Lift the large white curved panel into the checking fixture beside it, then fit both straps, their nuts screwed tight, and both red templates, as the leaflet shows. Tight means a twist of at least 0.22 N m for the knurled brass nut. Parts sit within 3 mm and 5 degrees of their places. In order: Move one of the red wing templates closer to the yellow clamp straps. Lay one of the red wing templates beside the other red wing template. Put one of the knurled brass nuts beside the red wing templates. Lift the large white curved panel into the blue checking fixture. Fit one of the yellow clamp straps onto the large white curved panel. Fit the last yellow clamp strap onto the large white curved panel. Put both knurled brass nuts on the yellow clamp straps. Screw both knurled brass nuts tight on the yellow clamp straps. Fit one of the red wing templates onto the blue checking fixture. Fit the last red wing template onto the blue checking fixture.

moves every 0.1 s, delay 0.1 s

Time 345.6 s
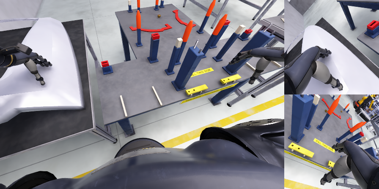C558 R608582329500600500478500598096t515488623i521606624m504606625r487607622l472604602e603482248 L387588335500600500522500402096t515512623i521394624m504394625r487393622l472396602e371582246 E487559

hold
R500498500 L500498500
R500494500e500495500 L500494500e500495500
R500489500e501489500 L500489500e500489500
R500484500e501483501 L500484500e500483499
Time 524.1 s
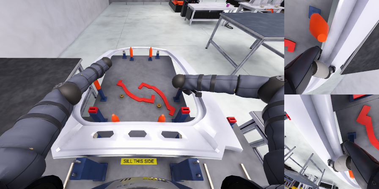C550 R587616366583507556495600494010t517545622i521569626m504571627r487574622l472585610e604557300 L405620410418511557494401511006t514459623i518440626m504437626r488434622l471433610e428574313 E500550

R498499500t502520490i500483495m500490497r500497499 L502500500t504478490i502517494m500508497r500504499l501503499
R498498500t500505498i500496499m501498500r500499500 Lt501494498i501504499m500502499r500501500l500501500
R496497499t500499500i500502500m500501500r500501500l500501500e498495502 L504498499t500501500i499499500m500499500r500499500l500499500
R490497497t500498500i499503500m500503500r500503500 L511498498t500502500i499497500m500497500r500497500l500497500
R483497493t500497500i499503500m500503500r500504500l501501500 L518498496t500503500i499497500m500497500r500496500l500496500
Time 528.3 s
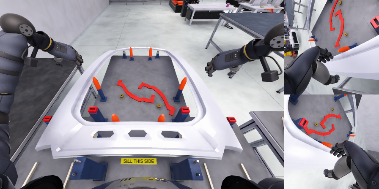C550 R593575344540586532413524543055t515512624i521582625m504583625r487583622l472585609e635545253 L404576362461586533412475459056t515488624i521418625m504417625r488417622l472415609e376573279 E500550

R524493493496518522500t500501500m500499500r500499500 L480491471496482478500t500499500i500501500r500501500l500501500
R524493493495519521500t501500500m500499500r500499500l500499500 L480491472495481479500t500497500i500502500m500501500
R523493493494519521500i500499500m500499500r500499500 L480491472493480480500t500500501i500501500l500501500
R523494492492519520500l500499500 L480491472492480480500t500501500m500501500r500501500
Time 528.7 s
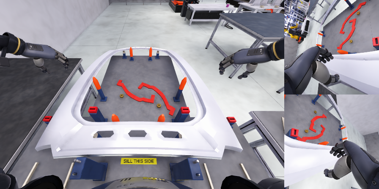C550 R602572340516597519424500566054t515513624i521581625m504582625r487582622l472584609e637547244 L396573349484597519423500437052t515486624i521419625m504418625r488418622l472416609e368572265 E500550

R523494492491520519500t500501500 L480491472491480481500t500501500m500501500
R517495495493515514500 L486493480493485486500
R508498498497506506500 L494497491
R502500500499501501500 L499500499499499499500
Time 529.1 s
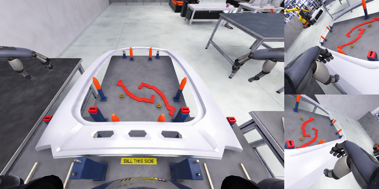C550 R610570337495600507444491582053t515513624i521580625m504581625r487581622l472583609e637548241 L390569339505600507442509419053t515487624i521420626m504419625r488419622l473417609e364570255 E500550

R500501501
hold
hold
hold
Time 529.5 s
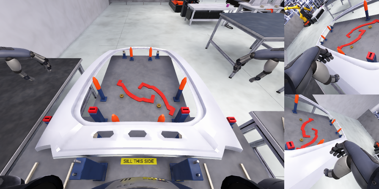C550 R610570336495600507444491582052t515514624i521580625m504581625r487581622l472583609e637548240 L390569339505600507442508419053t515487624i521420626m504419625r488419622l473417609e364570255 E500550

L499502500
hold
hold
hold
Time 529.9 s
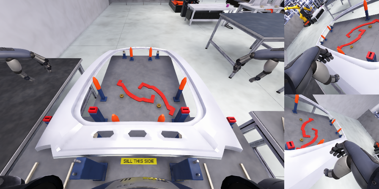C550 R610570336495600507444491582052t515514624i521580625m504581625r487581622l472583609e637548240 L390570339505600507442508419053t515487624i521420626m504419625r488419622l473417609e364570255 E500550

B499500500
B494500500
B485500500
B474500500
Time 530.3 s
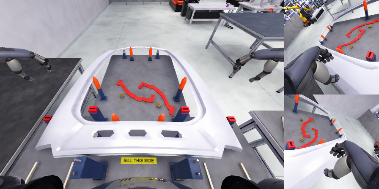C550 R610570336495600506444492582052t515514624i521580625m504581625r487581622l472583609e637548239 L390570339505600506442508419053t515487624i521420626m504419625r488419622l473417609e364570254 E500550

B463500501
B454500501
B447500501
B442500501
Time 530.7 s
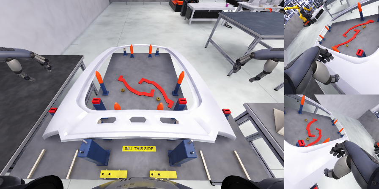C550 R610570336495600507444492582052t515514624i521580625m504581625r487581622l472583609e637548240 L390570339505600507442508419053t515487624i521420626m504419625r488419622l473417609e364570255 E500550

B437500501
B434500501
B433500501
B434500501
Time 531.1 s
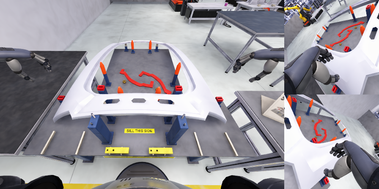C550 R610570336495600507444491582052t515514624i521580625m504581625r487581622l472583609e637548240 L390570339505600507442508419053t515487624i521420626m504419625r488419622l473417609e364570255 E500550

B436500501
B440500501
B446500500
B454500500
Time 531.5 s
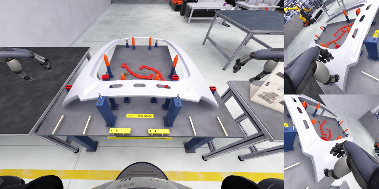C550 R610570336495600507444491582052t515514624i521580625m504581625r487581622l472583609e637548241 L390570339505600507442509419053t515487624i521420626m504419625r488419622l473417609e364570256 E500550

B462500500
B471500501
B482500500
B492500500
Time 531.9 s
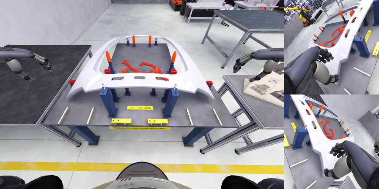C550 R610570337495600507444491582052t515514624i521580625m504581625r487581622l472583609e637548241 L390570339505600507442509419053t515487624i521420626m504419625r488419622l473417609e364570256 E500550

hold
hold
hold
hold
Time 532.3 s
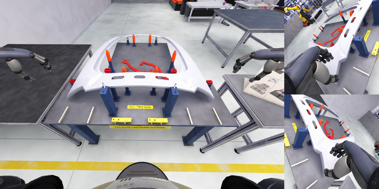C550 R610570336495600507444492582052t515514624i521580625m504581625r487581622l472583609e637548240 L390570339505600507442508419053t515487624i521420626m504419625r488419622l473417609e364570254 E500550

hold
hold
hold
hold
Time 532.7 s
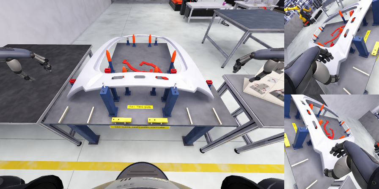C550 R610570336495600507444491582052t515514624i521580625m504581625r487581622l472583609e637548240 L390570339505600507442508419053t515487624i521420626m504419625r488419622l473417609e364570255 E500550

Rt500498500i500503501m500501500r500499500
Rt499490501i501510502m501507501r500488497l501495500
Rt500481501i502519501m501516501r501468481l503476494
Rt500478499i502519499m502521500r502461456l506459475
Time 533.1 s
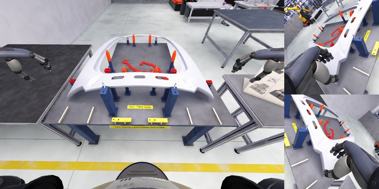C550 R610570336495600507444491582072t515504625i522592627m505588627r488566617l474574609e637548240 L390570339505600507442508419053t515487624i521420626m504419625r488419622l473417609e364570255 E500550

Rt500484498i502514497m502518499r503474451l505463456
Rt500492498r501491466l503482459
Rl501497478
Rr500501496l500501492
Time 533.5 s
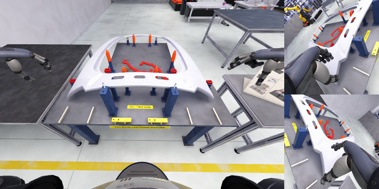C550 R610570336495600507444491582096t515488623i524606624m506606626r490540568l479538563e637548240 L390570339505600507442508419053t515487624i521420626m504419625r488419622l473417609e364570255 E500550

R497501500t500502501i500498501m500499500r500501498l500501497
R477505499500502500500t500505501i500496501m500498500
R454510498499505500500t500502501
R442513497499506500500t500501500i500499500m500497500
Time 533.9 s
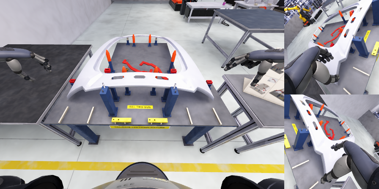C550 R600572336495600506447492584095t515492624i524599626m506604626r490541566l478539560e637548241 L390570339505600507442508419053t515487624i521420626m504419625r488419622l473417609e364570255 E500550

R440513497499506500500t500502500i500502499
R440513497499506500500t500506501i500504499m500499500
R441514497499507500500t500513502i500501500m500496500r500500498l501500498
R441514497499507500500t500502500i500501499r500499500l501500500e493493533
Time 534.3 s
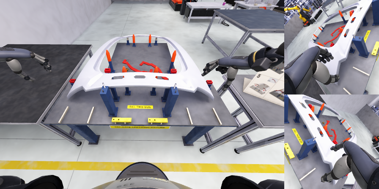C550 R574578335497600505455494589089t515497625i523600626m506602626r490541565l478539560e636547250 L390570339505600507442508419053t515487624i521420626m504419625r488419622l473417609e364570255 E500550

R441513498499506501500t500500499i500500499m500496500
R441512498499506501500i500501499m500497500r500500501
R440514497499506500500t500501500i500500499m500496500
R441514497499507500500t500508501i500504499l500500499
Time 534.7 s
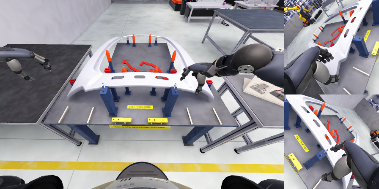C550 R548584334497600504463495593083t515498624i523595627m506597625r490540566l479539560e629544270 L390570339505600507442508419053t515487624i521420626m504419625r488419622l473417609e364570255 E500550

R441513497499507500500t500519501i500499500m500492500r500500497l500500497e464493557
R442515497500506500500t500502500i501504498m500497500r500500501l500500499e457494555
R444518497500506500500t500498499i501497498m500497500r500500501l500500501e453499551
R446523497499507500500m500499500e449505547
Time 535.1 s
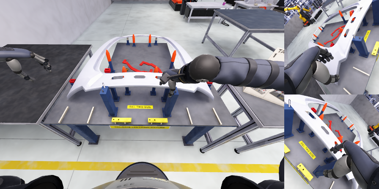C550 R523591333498600503472496596072t515506625i523594628m506591625r490540566l479539559e611542295 L390570339505600507442508419053t515487624i521420626m504419625r488419622l473417609e364570255 E500550

R448526498499507500500t500500499m500497500
R451531498499506500500t500503500i500505499m500498500
R453535498499506500500t500515500i500499500m500492499r500500498l500500498
R454538497500506500500t500502500i500496500m500497500r500500501l501500500e446523522
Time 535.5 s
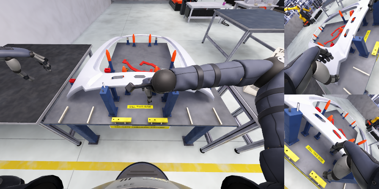C550 R501604333498600501482498598068t515508624i524594626m506588625r490540566l478539559e587549311 L390569339505600507442508419053t515487624i521420626m504419625r488419622l473417609e364570255 E500550

R456540497500506500500t500501500i500493500m500497500r500500501e445525516
R457541497500506500500t499500500i499500500m500498500r500500501e448526511
R457543498500506500500t500511499i500499500m500495499r500500498l500500499e447530505
R454546498500506500500t500501500i500496500m500498500r500500499l499500500e445532500
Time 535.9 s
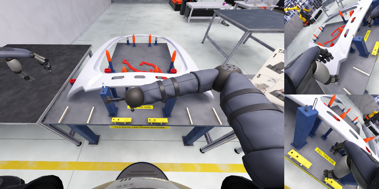C550 R481623332499600501491499600058t515513624i523589626m506583625r490540566l479539559e563561316 L390570339505600507442508419053t515487624i521420626m504419625r488419622l473417609e364570255 E500550

R451549498499506500500t501500500i500493499m500497500l500500501e444539493
R456547497499506500500t500502500i500499500m500498500l500500501e453552484
R466541498500506500500t500512499i500498500m500494499r500500498l501500498e466555478
R481536499t499500500m500500501r500500501l501500500e481548477
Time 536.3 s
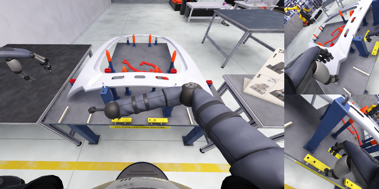C550 R462643331500600499501501600049t515518624i524585626m506579625r490540565l479539559e543581310 L390570339505600507442508419053t515487624i521420626m504419625r488419622l473417609e365570255 E500550

R493532500t500495501i500495500m500501501r500500501e494539480
R500520501t500492501l500500501e500524487
Re501509495
hold
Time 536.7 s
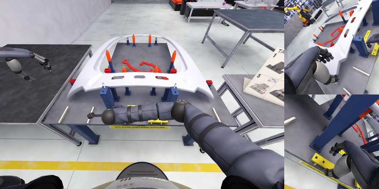C550 R460652331500600500501500600052t515514625i524580626m506580626r490540566l479539560e541592304 L390570339505600507442508419053t515487624i521420626m504419625r488419622l473417609e364570255 E500550

hold
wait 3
R501501500
hold
R501500500500501500500
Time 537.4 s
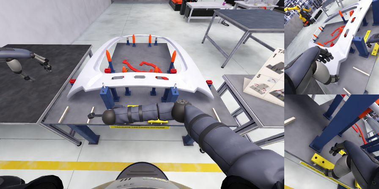C550 R461652331500600500501500600052t515513625i524580626m506580626r490540566l479539560e541592305 L390570339505600507442508419053t515487624i521420626m504419625r488419622l473417609e364570255 E500550

hold
hold
R500510500e499509494
R500520500499500500500e499519488
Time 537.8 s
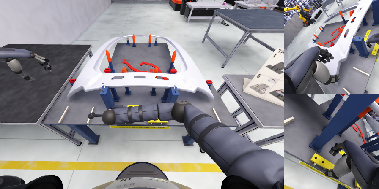C550 R461652331499600500502500600052t515513625i524580626m506580626r490540566l479539560e541594303 L390570339505600507442508419053t515487624i521420626m504419625r488419622l473417609e364570255 E500550

R500521500e499521486
R500516500e499519486
R500513500e499515488
R500511499e499511491
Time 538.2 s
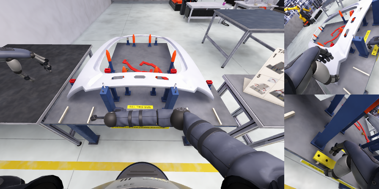C550 R461661331500600499502501600052t515513625i524580626m506580626r490540566l479539560e541602298 L390570339505600507442508419053t515487624i521420626m504419625r488419622l473417609e364570255 E500550

R500506500
R501502500
hold
hold
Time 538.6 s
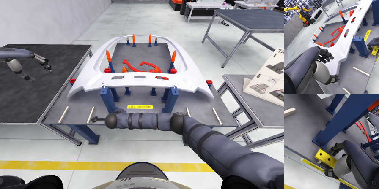C550 R461663331500600499502501600052t515513625i524580626m506580626r490540566l479539560e541603297 L390570339505600507442508419053t515487624i521420626m504419625r488419622l473417609e364570255 E500550

Rt500505500i500496500m500495500
Rt500506500i500495500
Ri500495500m500495500
R500500500t500505500i500495500m500494500
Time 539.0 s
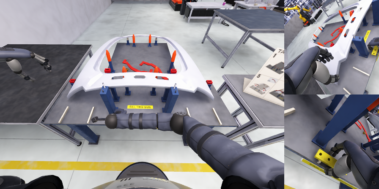C550 R461663331499600499502501600042t515518625i524576626m506575626r490540566l479539560e541603297 L390570339505600507442508419053t515487624i521420626m504419625r488419622l473417609e364570255 E500550

Rt500505500i500495500m500495500
Rt500505500i500494500m500494500
Rt500505500i500494500m500494500
Rt500505500i500494500m500494500
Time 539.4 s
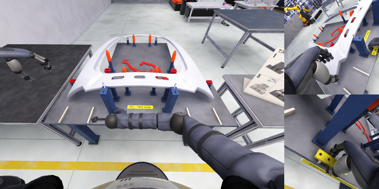C550 R461663331500600499502501600030t515524625i524569626m506569626r490540566l479539560e541603297 L390570339505600507442508419053t515487624i521420626m504419625r488419622l473417609e364570255 E500550

Rt500506500i500494500m500500499
Rt500502499i500499499m500498499
Rt500508498i500497499m500495498r500500499l500500499
Rt501515496i499493498m500491498r500500497l500500497
Rt502519495i499491498m500490497l501500497
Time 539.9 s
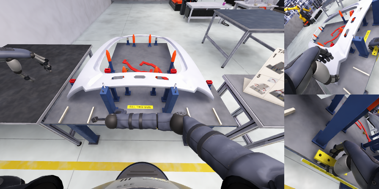C550 R461663331500600499502501600026t515525625i524566625m507567625r490540565l478539559e541603297 L390570339505600507442508419053t515487624i521420626m504419625r488419622l473417609e364570255 E500550

Rr500500497
Rt502519495m499491497r500500497l501501497
hold
R500499500r500500497
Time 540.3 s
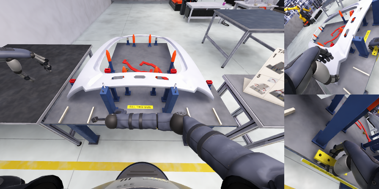C550 R461663331500600499502501600025t515526625i524566625m506566625r490540561l479540555e541603297 L390570339505600507442508419053t515487624i521420626m504419625r488419622l473417609e364570255 E500550

R500496500r500501497l500500498
R500493500
R500491500r500501498l500500498
R500489500
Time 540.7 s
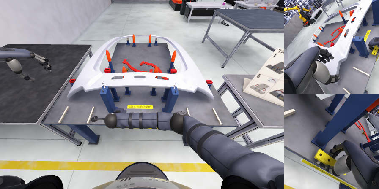C550 R461661331499600499502501600025t515526625i524566625m506566626r490541558l479540553e541602297 L390570339505600507442508419053t515487624i521420626m504419625r488419622l473417609e364570255 E500550

R501487500r499501498l500501499
R501487500
R500492499
R500497500i499491498r500502499l500501499
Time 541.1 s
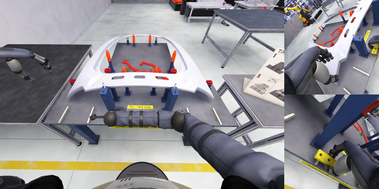C550 R461656331499600499502501600025t515526625i524566625m506566626r490542557l478541552e541601298 L390570339505600507442508419053t515487624i521420626m504419625r488419622l473417609e364570255 E500550

hold
hold
R500478498
R500457496e501486511
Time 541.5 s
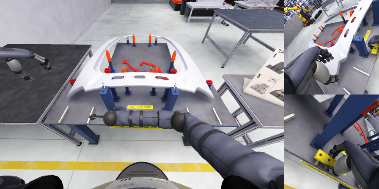C550 R461653330499600499502501600025t515526625i524566626m506566626r490543556l478542551e542600299 L390570339505600507442508419053t515487624i521420626m504419625r488419622l473417609e364570255 E500550

R501449496e500479515
R501450497e499469520
R500449497e497459523
R500449496e496455522
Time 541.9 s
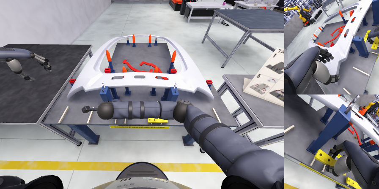C550 R461631329499600500502500600025t515526625i524566626m506566626r490543556l478542551e542588307 L390570339505600507442508419053t515487624i521420626m504419625r488419622l473417609e364570255 E500550

R500449496e496451520
R500448496e496444518
R500443496e496434515
R500440497e497427510
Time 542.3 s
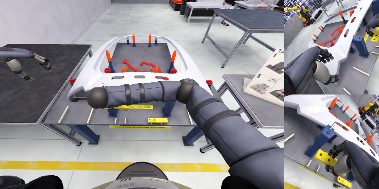C550 R461608327499600500502500600025t515526625i524566626m506566626r490543556l478542551e541563315 L390570339505600507442508419053t515487624i521420626m504419625r488419622l473417609e364570255 E500550

R499447499e496435503
R498458501500499500500e500448499
R497473505500490500500e506461498
R495484509500480500500e514479500
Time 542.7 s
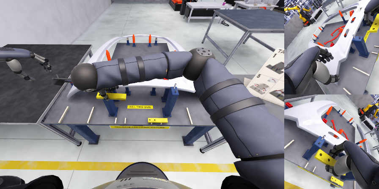C550 R460589328500600500496500600025t515526625i524566626m506566626r490543556l478542551e542540316 L390570339505600507442508419053t515487624i521420626m504419625r488419622l473417609e364570255 E500550

R493490514501474500500
R492493518501471501500
R491494519501470501500
R490494519501471500500
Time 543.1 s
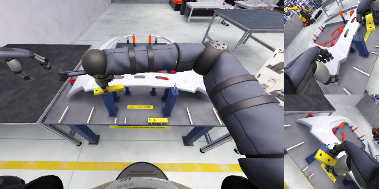C550 R456586335499600501456499590025t515526625i524566626m506566626r490543556l478542551e549540316 L390570339505600507442508419053t515487624i521420626m504419625r488419622l473417609e364570255 E500550

R490494519502471500500
R491494519502471501500
R491495519501471501500e503508501
R491494519501471500500e498507500
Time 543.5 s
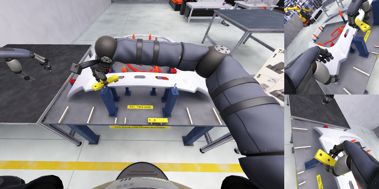C550 R452584343499600502422498562025t515526625i524566626m506566626r490543556l478542551e551543317 L390570339505600507442508419053t515487624i521420626m504419625r488419622l473417609e364570255 E500550

R490494519502471500500e490507500
R490495518502470500500e486502499
R491496517502470500500e481495498
R491497516502472500500e475495496
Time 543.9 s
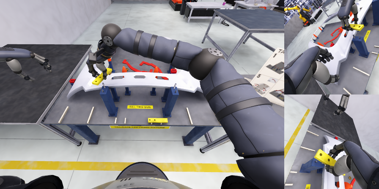C550 R448582351498600503403498522025t515526625i524566626m506566626r490543556l478542551e545544316 L390570339505600507442508419053t515487624i521420626m504419625r488419622l473417609e364570254 E500550

R493505512501480500500e478501496
R496515508501489500500e486509498
R499524504e496513500
R501527501e501514501
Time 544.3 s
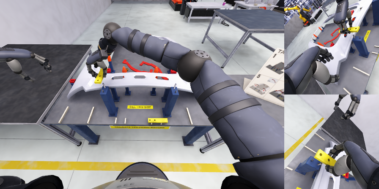C550 R446588355498600504400498503025t515526625i524566626m506566626r490543556l478542551e539547315 L390570339505600507442508419053t515487624i521420626m504419625r488419622l473417609e364570254 E500550

R501517500e501509501
Re501503500
hold
hold
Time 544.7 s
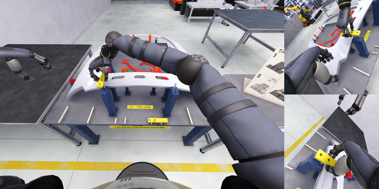C550 R445592355498600504400498503025t515526625i524566626m506566626r490543556l478542551e539548316 L390569339505600507442508419053t515487624i521420626m504419625r488419622l473417609e364570255 E500550

hold
hold
R501501499502500500500
R501502499503500500500
R501502499504500500500
